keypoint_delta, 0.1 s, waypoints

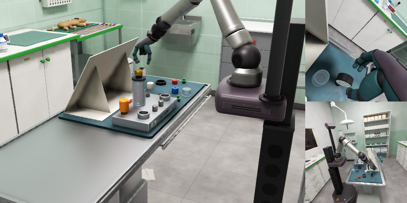R -50 510 1835, 1 100 -1, -89 1 46, 47, tips 15 15 124, 23 78 125, 6 78 125, -10 40 66, -22 39 59. Base. Camera 635, 0 37 93, 100 0 0

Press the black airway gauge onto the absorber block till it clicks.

R498503503504501499495500502t500500500i500500500m500500500r500499499l500500500 B500500500
